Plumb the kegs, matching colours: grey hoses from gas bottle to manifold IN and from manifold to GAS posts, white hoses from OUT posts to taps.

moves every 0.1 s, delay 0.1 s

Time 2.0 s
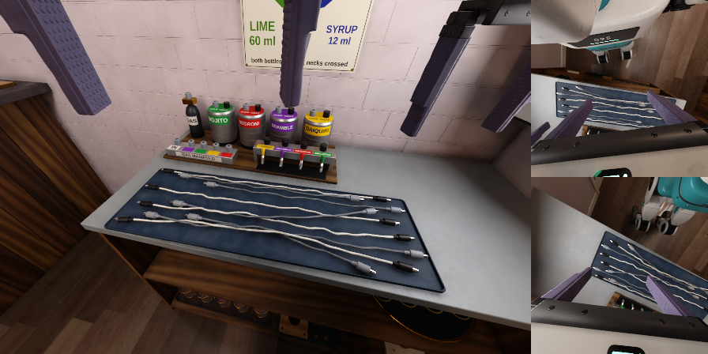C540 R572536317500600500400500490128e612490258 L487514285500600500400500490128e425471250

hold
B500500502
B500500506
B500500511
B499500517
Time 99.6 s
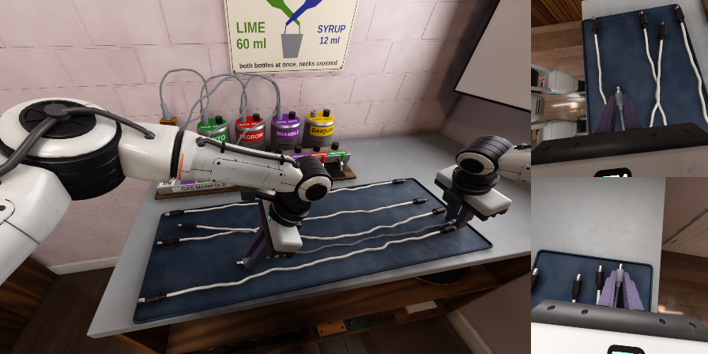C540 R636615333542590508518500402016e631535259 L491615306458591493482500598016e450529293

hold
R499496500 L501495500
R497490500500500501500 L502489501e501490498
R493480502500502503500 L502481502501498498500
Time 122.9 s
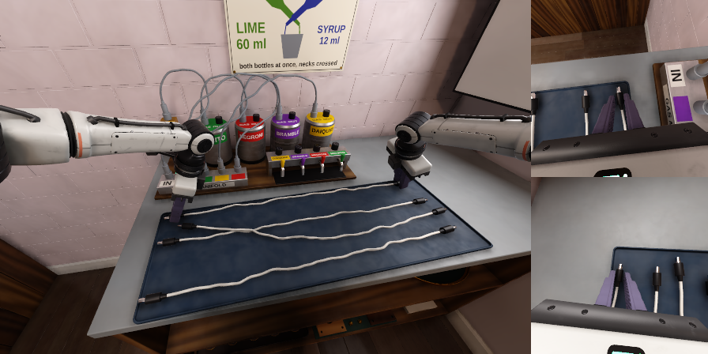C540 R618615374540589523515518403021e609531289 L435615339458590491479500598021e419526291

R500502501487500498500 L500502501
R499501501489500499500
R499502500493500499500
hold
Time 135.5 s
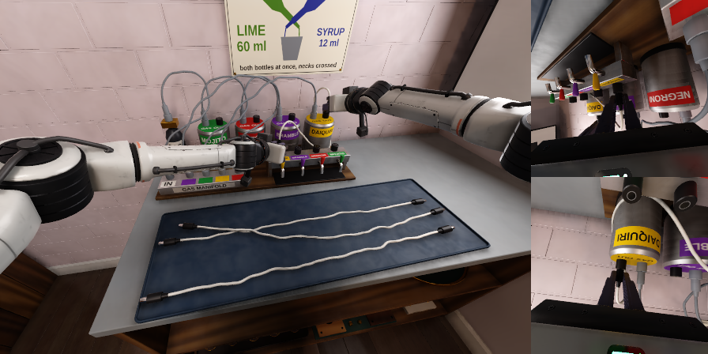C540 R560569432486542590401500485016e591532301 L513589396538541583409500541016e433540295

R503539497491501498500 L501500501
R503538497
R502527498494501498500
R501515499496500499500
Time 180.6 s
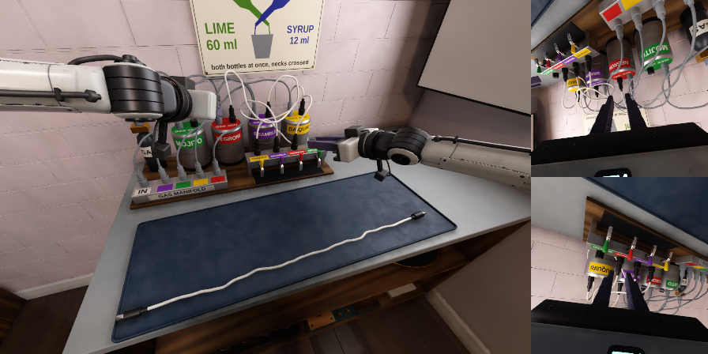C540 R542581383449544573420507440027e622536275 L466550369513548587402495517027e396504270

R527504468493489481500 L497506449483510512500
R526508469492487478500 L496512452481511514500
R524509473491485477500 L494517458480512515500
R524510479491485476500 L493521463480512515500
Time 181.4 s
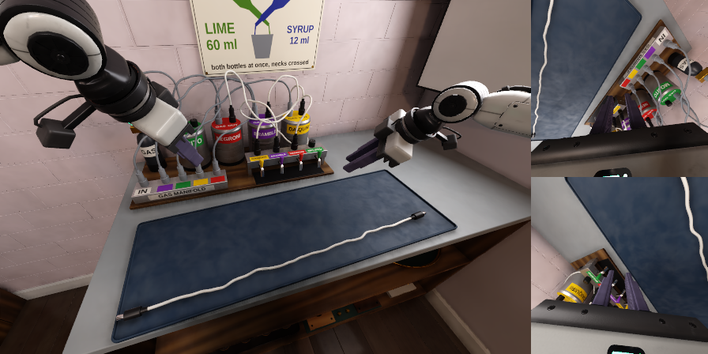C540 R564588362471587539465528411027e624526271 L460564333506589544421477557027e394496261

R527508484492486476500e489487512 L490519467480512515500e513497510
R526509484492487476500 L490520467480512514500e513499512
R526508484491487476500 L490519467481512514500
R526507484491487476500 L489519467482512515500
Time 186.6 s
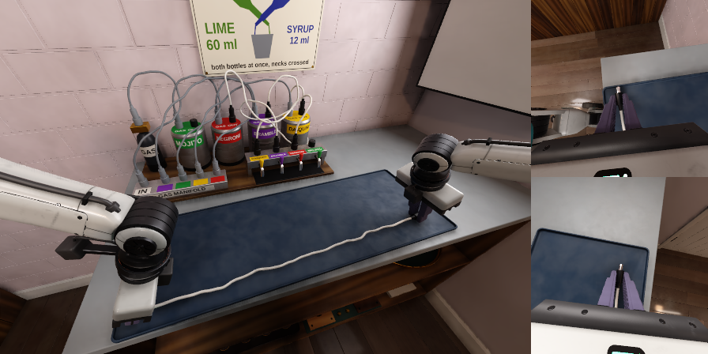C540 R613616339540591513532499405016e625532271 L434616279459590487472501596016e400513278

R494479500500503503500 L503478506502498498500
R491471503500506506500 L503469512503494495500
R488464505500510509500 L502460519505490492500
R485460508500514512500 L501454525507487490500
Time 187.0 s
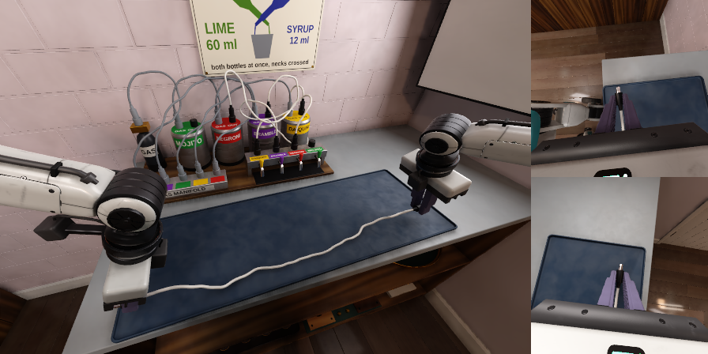C540 R610605340535593511526502403016e625530270 L436604283465593488466499594016e396509273

R484458510500518515500e493485507 L500450530509485488500e476487466
R483458512500520517500e491485508 L498449534510483486500e478490467
R483457514500520518500e491487508 L498449536510482485500e482495471
R482458514500520518500 L498449536510482486500e487497477
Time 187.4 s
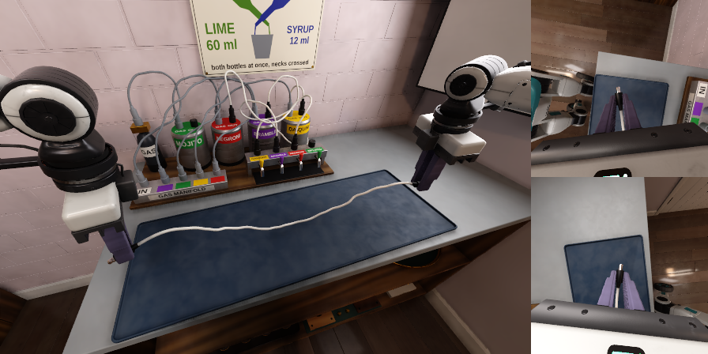C540 R602587344514599504498504400016e623524272 L436582297487599495444496583016e385504259

R481460515502519518500 L498451537511483486500e490498482
R481463515503519518500 L498455539513483487500e492498486
R479468515506518518500 L499462542515484488500e494499489
R478474516509517518500 L499467544517485489500e495501491
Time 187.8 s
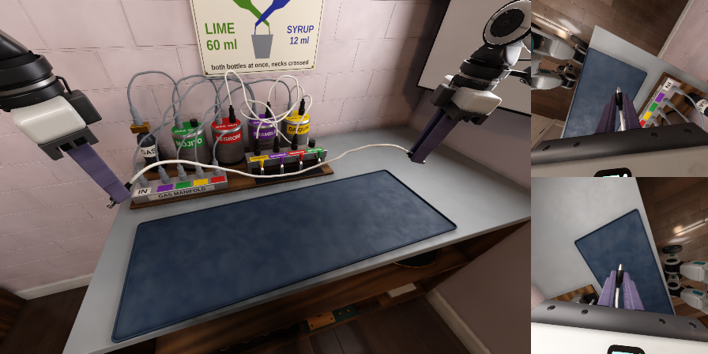C540 R593568352485598509464503407016e620519274 L435560316509598515422497562016e380503250

R478478516511516519500 L499472546519486489500e494503492
R477479516512515519500 L498475547521486490500e495503493
R477480516513515518500 L498476548521486491500e496503495
R477480516514515518500 L497476548521486491500e497503497
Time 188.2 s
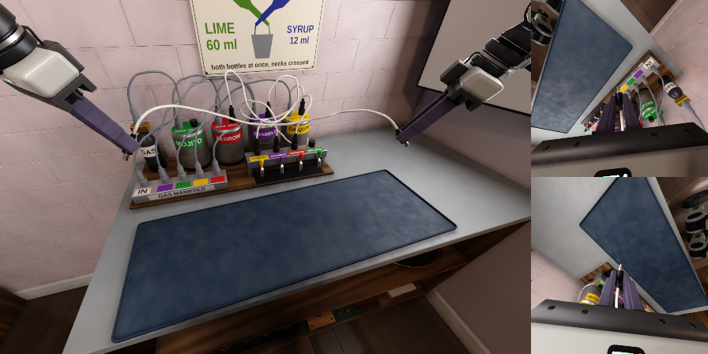C540 R584560358466589529444506417016e624521270 L435549334516589542411495545016e379503248

R477479517514515519500 L497476547521487491500e498503499
R478480518513515519500 L497478547521487491500e499503502
R477483523513513517500 L499483550521488492500e502502508
R474487529514511516500 L501488553520490493500e506502514
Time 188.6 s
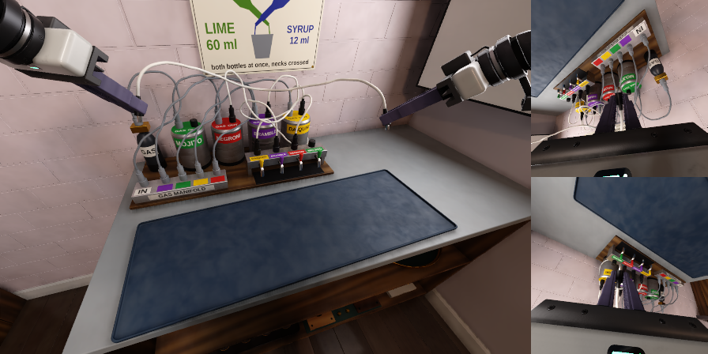C540 R574551366454570555426503433016e629526262 L433539355516570570403497525016e378504248

R471493536514509514500 L502497555519492495500e511504522
R471499541513507511500 L504505557517494496500e514507528
R472508542511504508500 L506511556514496497500e517509532
R474517539508503506500 L507515553510497499500
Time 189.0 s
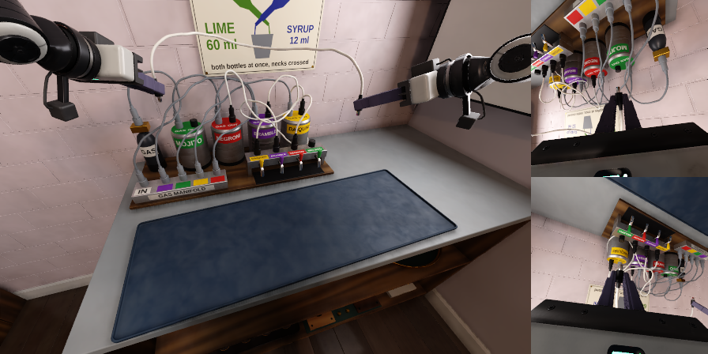C540 R562549382450548572418500443016e628528265 L435538379512548587401500514016e383506257

R478525534505502504500 L507517548506499500500
R482531529503501501500 L506518544503500500500
R484534525 L505519540502500500500e525512528
R485535523 L505520535
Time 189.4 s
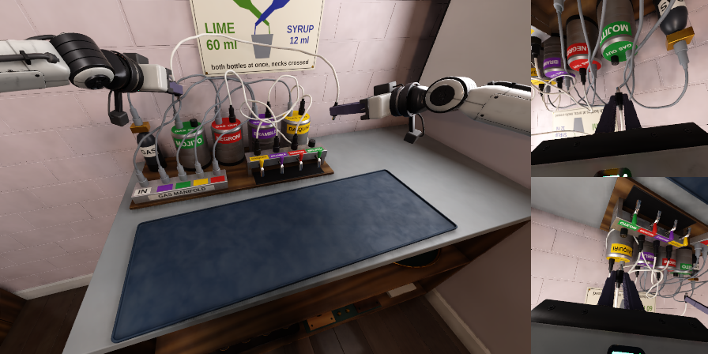C540 R552560396450541576417500445016e621531276 L437545400511541590401500512016e393511271

R487534521 L504522526
R488531519 L503525518
R490528516 L501525510
R492525513 L501524503
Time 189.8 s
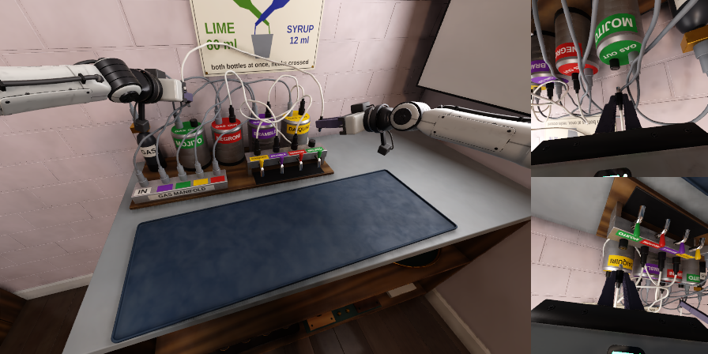C540 R547574405450541576417500445016e613537285 L439554410511540591401500512016e401517280

R495520509 L500520500
R496514506 L500515499
R498509503 L500510499
R499505501e498501502 L500506500
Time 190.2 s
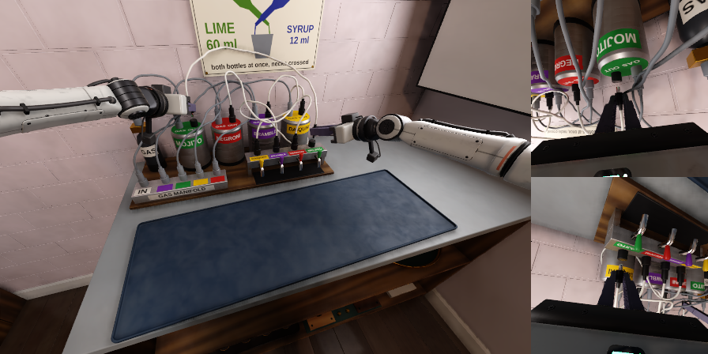C540 R544583409450541576416500445016e608543289 L439563411511540591401500512016e401523282

Re499498501 Le502498501
R500501500
L500500499
hold
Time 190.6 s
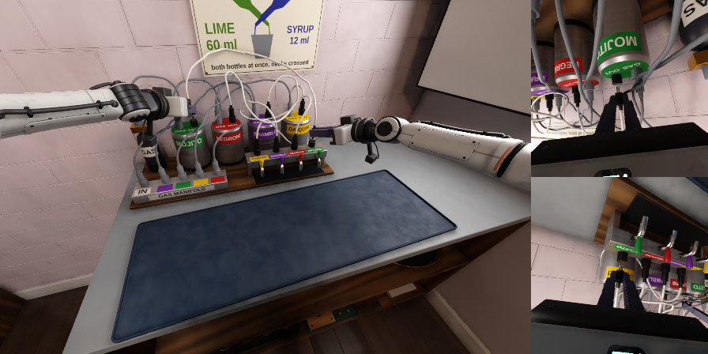C540 R544584409450541576416500445016e608543290 L439563411511540591401500512016e401523282

hold
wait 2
R500501500500500501500 L500501500
R500502500 L499502501499499500500
R501503500 L499503501
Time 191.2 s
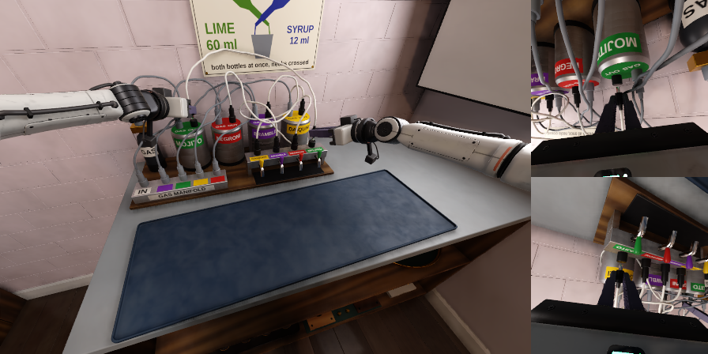C540 R544584409450541576416500445016e608543290 L439564411511540591401500512016e401523282

R500502500 L500503500
R500504500 L500505499
R500507500 L499507500
R500510499499500499500 L499510500499500500500
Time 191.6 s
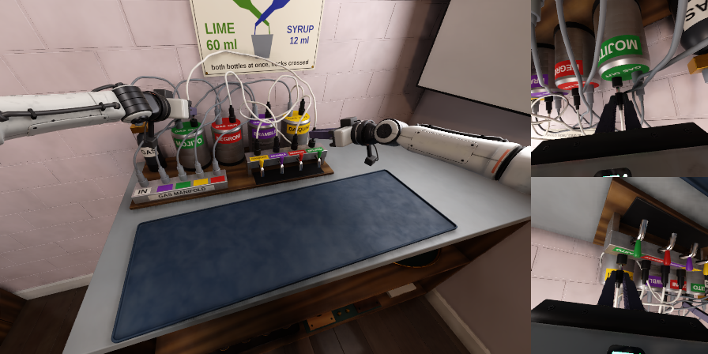C540 R544585409450540577416500445016e608545290 L439565411510541591401500511016e401524282

R500515498 L499513499497500500500
R500516498497500498500 L499513499
hold
hold
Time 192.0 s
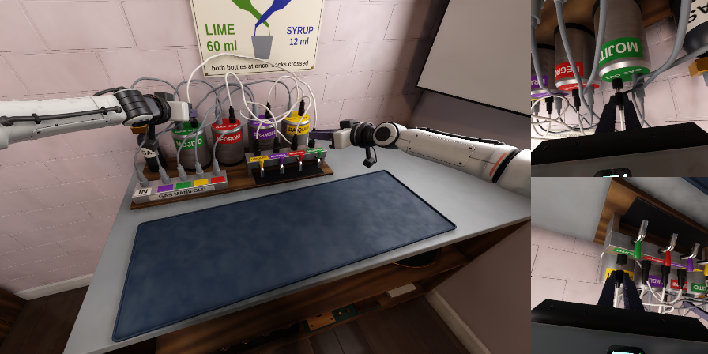C540 R544585410450539577416500446016e608545290 L439566411511541591401501512016e401525283

R500507500497499499500 L499503500498500501500
R499499501498499500500 L499495501499500500500
R499498502499500500500 L500494502
R498498502 L500494503
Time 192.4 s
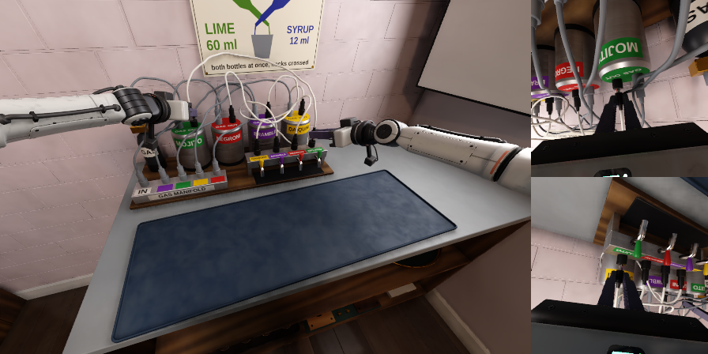C540 R544585409449540576416499445016e608545289 L439566411511542590401501512016e401524282

R499501501 L500497503
R500506500 L500501502
R500510499499500499500 L499507502501500501500
R500514498498500499500 L500512502499500501500
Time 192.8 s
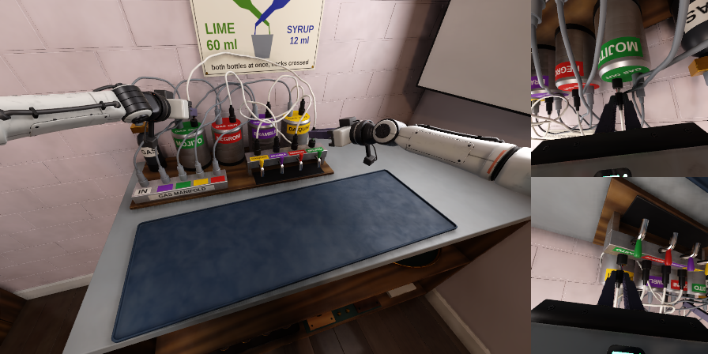C540 R544585410450540577416500445016e607546290 L439566411511542590401501512016e402524283

R500513500498500499500 L499513502
hold
hold
L499504501499499500500e501496499
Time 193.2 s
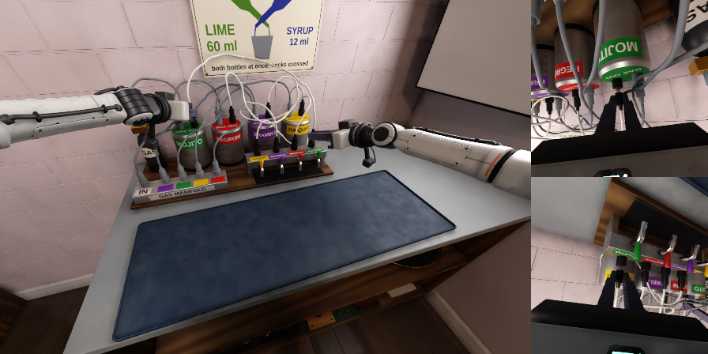C540 R544586410450540577416500446016e607546291 L439566412511541590401500512016e402525284

L499496499500499500500
L499494498
L499495497
R500509500 L500503498
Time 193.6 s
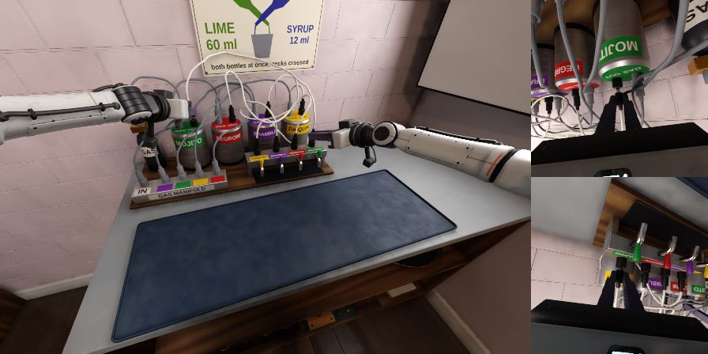C540 R544587410450540577416500445016e607546290 L438564410510541591401500511016e401522282

L501509501
L501512501499500500500
L500515500498500500500
L500517500497500500500
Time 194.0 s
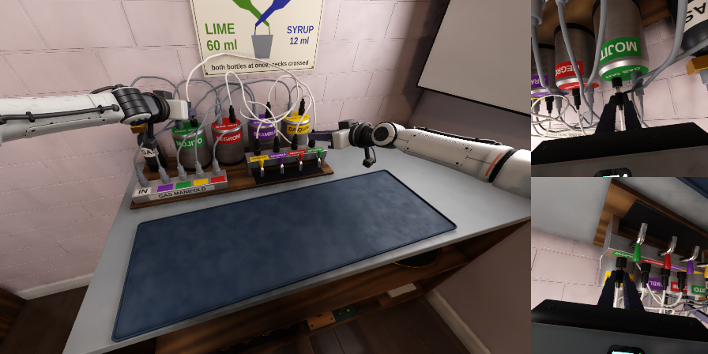C540 R544587410450540577416500446016e607546291 L438565410510540591401500511016e400524282

hold
hold
L500507502497500500500
L500500504498500500500
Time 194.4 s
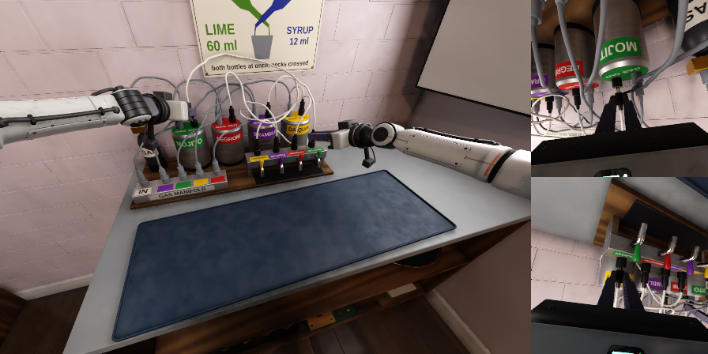C540 R544587410450540577416500446016e607546291 L438565410510540591401500511016e400524283

L501498506
L501498508
L501503506
L501508503
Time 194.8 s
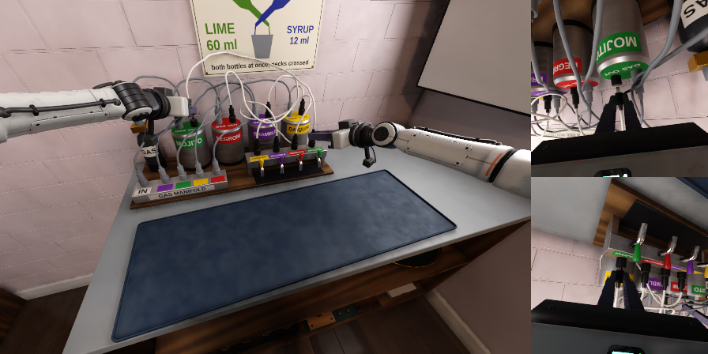C540 R544587410450540577416500446016e607546290 L438564412510541590401500511016e402523283

L500511501499500500500
L500515500498500500500
L500517500
hold
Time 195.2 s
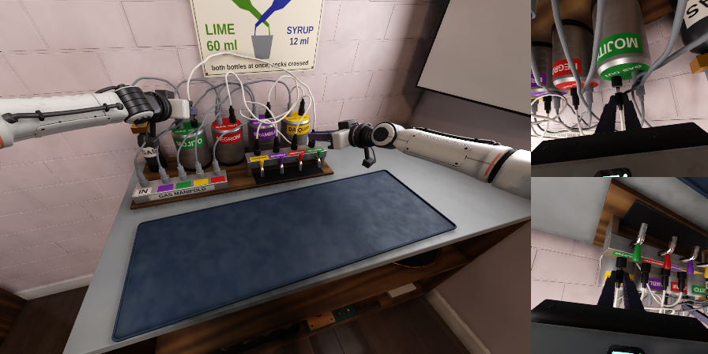C540 R544587410450540577416500446016e607546291 L439565413510540591401500511016e402525284

hold
L500507500497500500500e502495500
L500499499498500500500e501490498
L500497498e499492497
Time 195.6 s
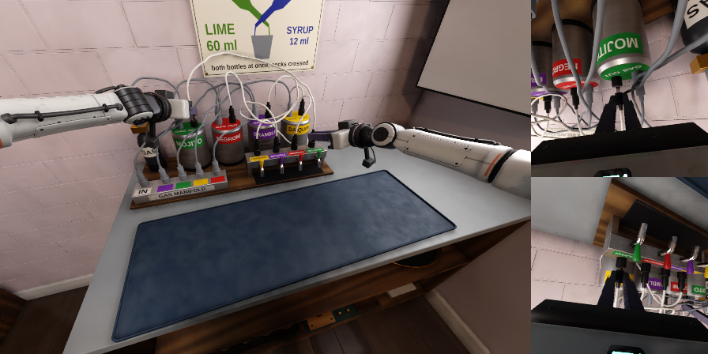C540 R544587410450540577416500446016e607546291 L439565412511540591401501511016e402525283

L500497498
L500503499
L500507500
L500511501499500500500
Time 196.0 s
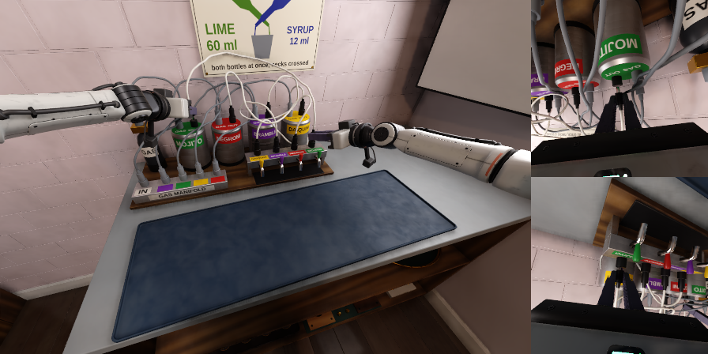C540 R544587410450540577416500446016e607546290 L439565411510541591401500511016e402523283

L500513501498500500500
L499512500
L499512500
hold
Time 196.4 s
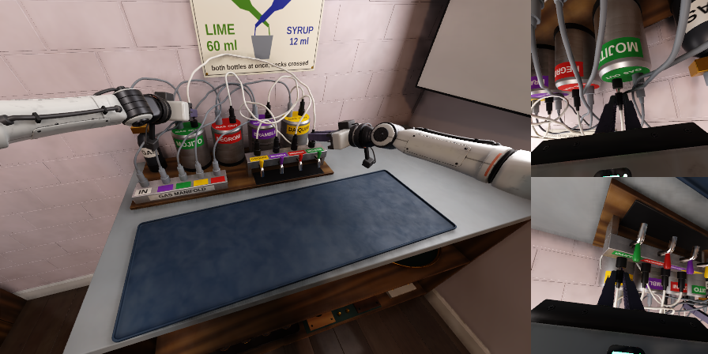C540 R544587410450540577416500446016e607546291 L439566411511541591401501512016e401525283

hold
R500510499499499500500 L499518500496500501500
R501510498501500501500 L499524500495500501500
R501511498 L499527499494499501500
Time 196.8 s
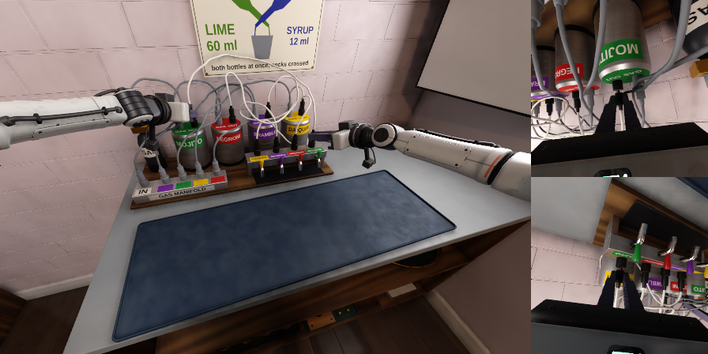C540 R544587410450539577416500445016e607547291 L439567411511541590401500512016e402525283

L499532499
L499536498493500501500
L498540498492500501500
R500517498495499498500 L498541498491499501500
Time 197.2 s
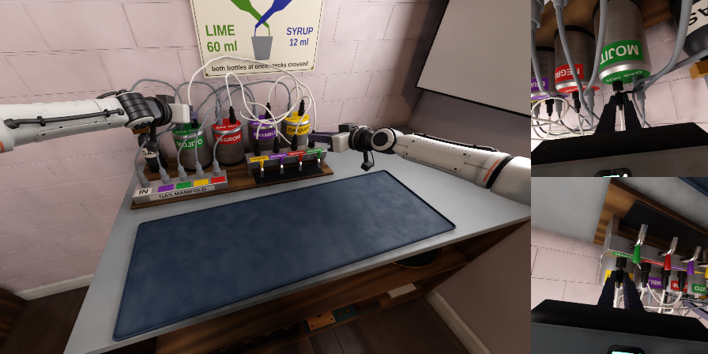C540 R544587410450536579416500446016e607549291 L439568412511541591401500512016e402526284

R501523497494499498500 L498539498
R501528496493499497500 L499527499494499501500
R501533495e498499502 L499516500497499501500e501499500
R501537494492498496500e497500503 L499508501498500500500
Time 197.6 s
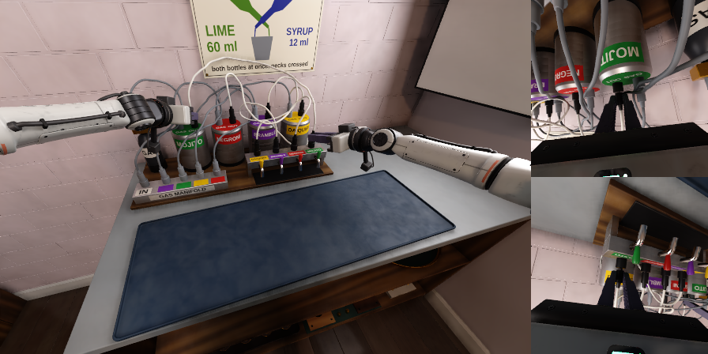C540 R544588410450536579416500446016e608549291 L439568412510540591401500511016e402526284

R501541494491498495500e496503502 L500502501499500500500
R501541494490499495500e496504502 L500501502
R502535494e496502503
R501526496493499497500e498499501
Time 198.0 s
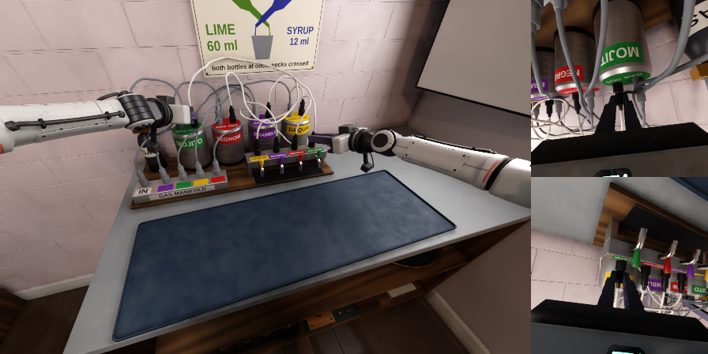C540 R544588410450536578416500446016e608549290 L439568412511541591401500512016e402526284

R501515498496499498500
R501506499498499499500 L499499501500500500500
R500499500500499500500 L499498502
R500497501
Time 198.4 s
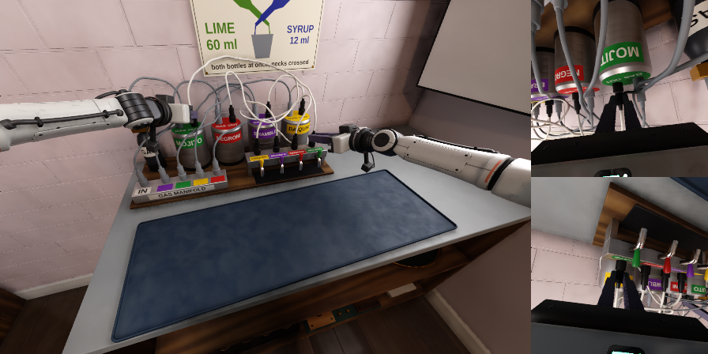C540 R544588409449536578416500446016e608549289 L439568411511541591401500512016e401525283

hold
hold
R500502500499500499500 L499509500498499500500
R501506499 L499520499495499501500
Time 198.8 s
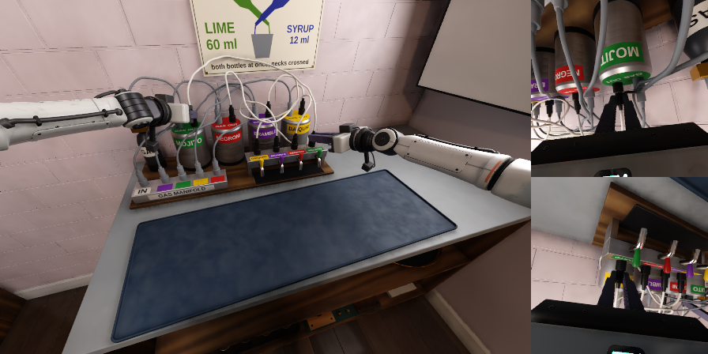C540 R544588409449537578416500445016e608549289 L439568411511541590401500512016e401525282

R501506499498500499500 L499528499494500501500
L499535498493500501500
R500507499 L498539498492499501500
R500508499 L498543497491499501500
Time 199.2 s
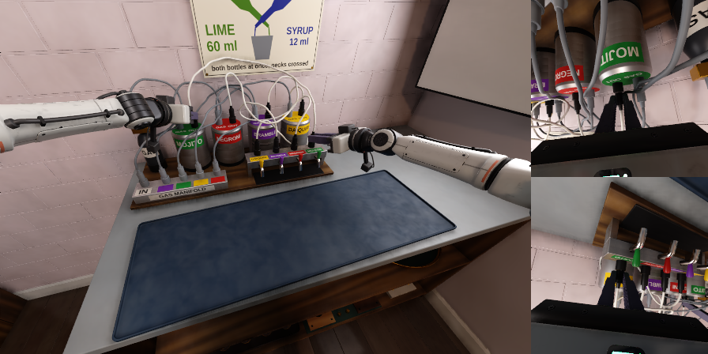C540 R544589410449537578416500445016e607550291 L438568412511541590401500512016e402526284

R500514498496500499500
R501521497495500498500 L499540498
R501528495493499497500 L499528499493500501500e505500503
R501535494492499496500 L499515500497500501500e501497500
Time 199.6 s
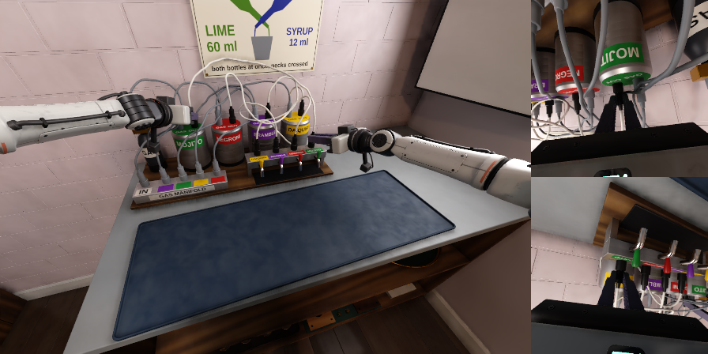C540 R544589410450537578416500446016e607550291 L438569412511541590401501512016e402526285

R501539493491499495500 L499507501498499501500e499498498
R501542492490498495500 L500501501499499500500e499498499
R502543492489498495500 L500500502
R501541493490498495500 L500500502500500500500
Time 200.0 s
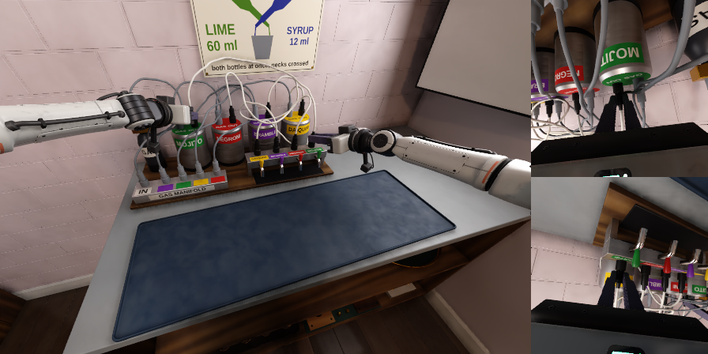C540 R544588410449536578416500446016e608550290 L439568412511541591401500512016e402526284

R501529495493499496500
R501516497496499498500
R501506499498499499500 L499498501
R500499501499499499500 L499497502
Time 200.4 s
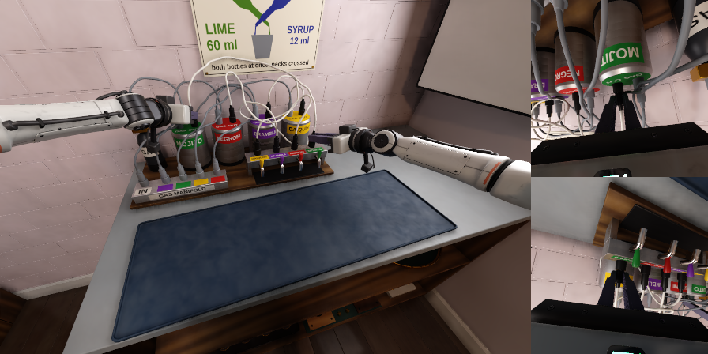C540 R544588409449536578416500446016e608550289 L439568411511541591401500512016e402525283

R500497501500500499500
hold
hold
R501497501500500501511 L499496501501500500511
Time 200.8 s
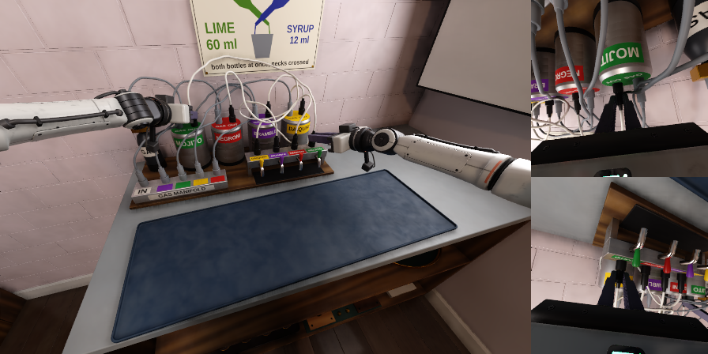C540 R544588409449537578416500445016e608549289 L439568411511541590401500512016e401525282

hold
hold
hold
R499504498
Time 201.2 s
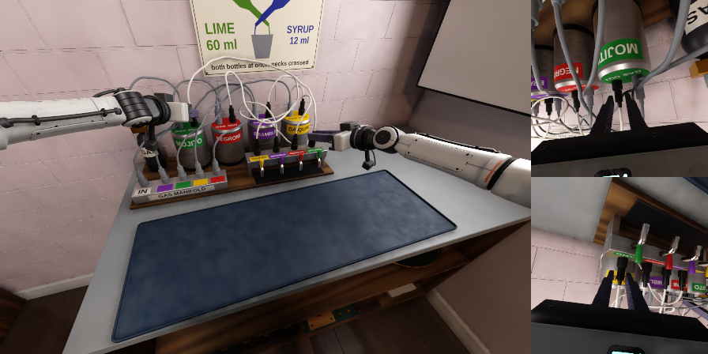C540 R544587410449536578416499445027e608550289 L438567411511540591401500512027e401525283

R500502497e502494500 L499499493
R503499495e505493497 L498494483
R506496491 L497487470
R508496488 L497483460
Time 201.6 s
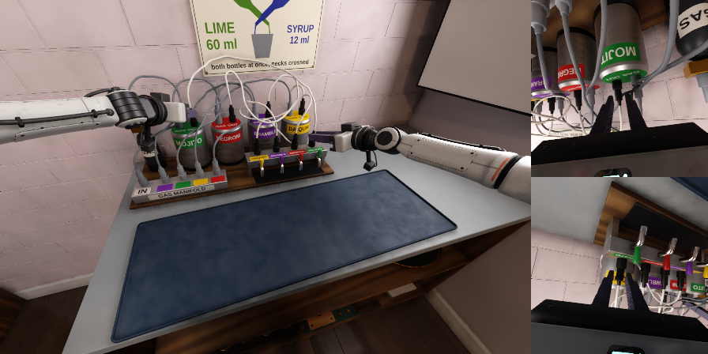C540 R545587408449536578416499445027e609548288 L438565406511540591401500512027e398524280

R509494486 L496479453e469487468
R509494485 L495478450e470487465
R510493485 L495478449e473489464
R510493485 L495479450e476491464
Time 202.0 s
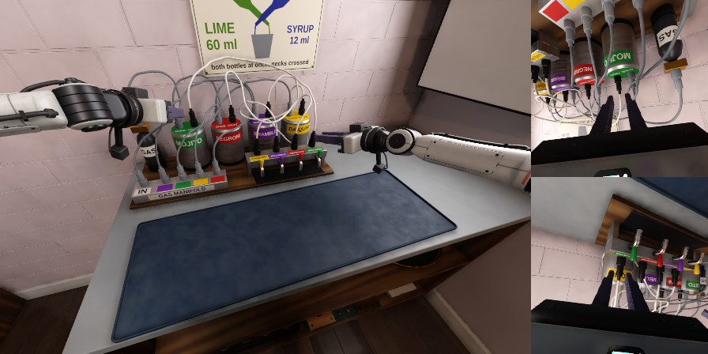C540 R549584402449537578416499446027e615544284 L435556385511540591401500512027e384519267

R509494486 L495480452e479494465
R508494487 L496481456e482496467
R506496490 L497486466
R504497494 L498492478
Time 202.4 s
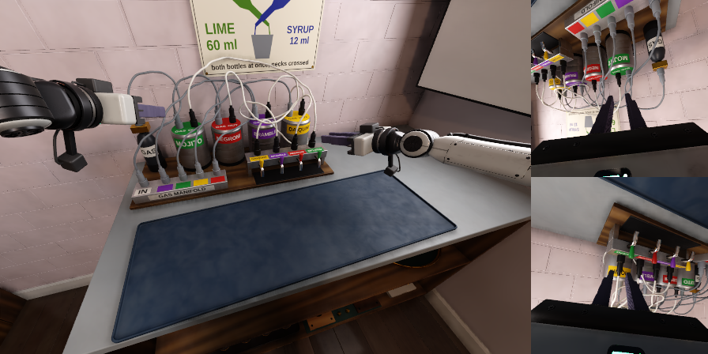C540 R553581396449536578416499446027e620541278 L433547365511540591401500512027e374517251

L500497490
hold
L500500500
hold
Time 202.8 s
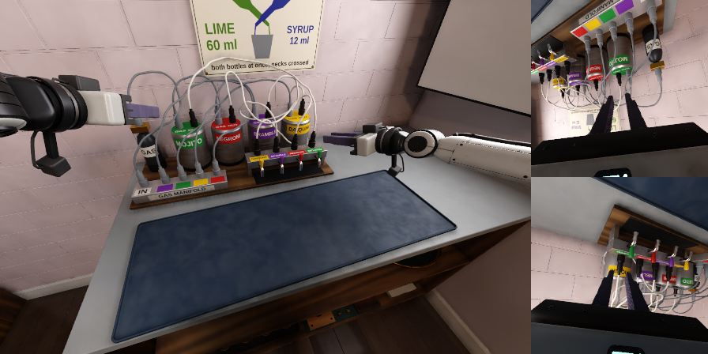C540 R554581395449537578416499445027e621540277 L433545361511540591401500512027e372517247

hold
hold
hold
hold
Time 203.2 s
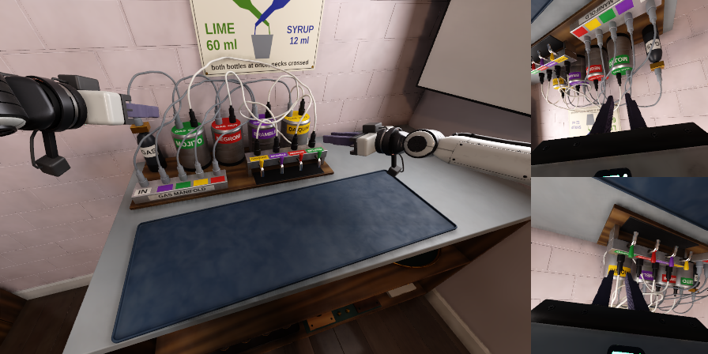C540 R554581395449537578416499445027e621540277 L433545361511540591401500512027e372517247

hold
hold
hold
hold
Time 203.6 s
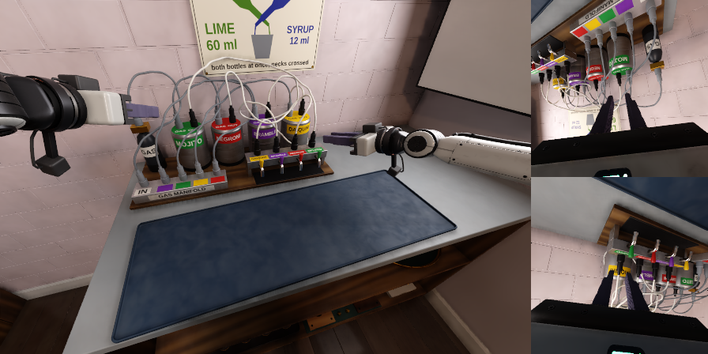C540 R554581395449537578416499445027e621540277 L433545361511540591401500512027e372517247

done
